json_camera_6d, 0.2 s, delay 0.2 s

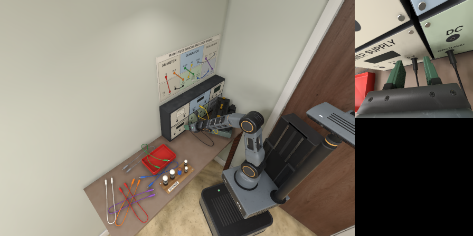R 84 65 1334, -69 6 72, 69 -25 68, 42. Base. Camera 1039, 1 -73 -68
{"arm": {"position": [0.084, 0.065, 1.334], "rotation": [-0.222, -0.966, -0.136, 0.691, -0.254, 0.676], "gripper": 0.042}, "base": [0.000, 0.000, 0.000]}

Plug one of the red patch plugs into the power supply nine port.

{"arm": {"position": [0.077, 0.075, 1.275], "rotation": [-0.325, -0.943, -0.075, 0.765, -0.309, 0.565], "gripper": 0.042}, "base": [0.000, 0.000, 0.000]}
